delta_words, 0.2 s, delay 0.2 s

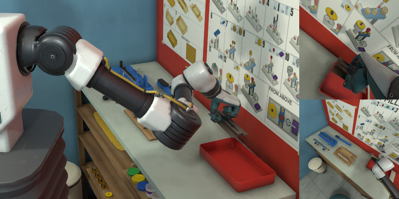R 247 724 1396, 4 100 2, 91 -4 40, 10, tips 18 29 106, 18 64 109, 6 45 63, -10 43 56, -22 42 52. Base. Camera 859, 0 42 91, 100 0 0

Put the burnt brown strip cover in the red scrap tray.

R near 1 close 10t500502498i501494498m500500500r500500500l501499500 B465480500
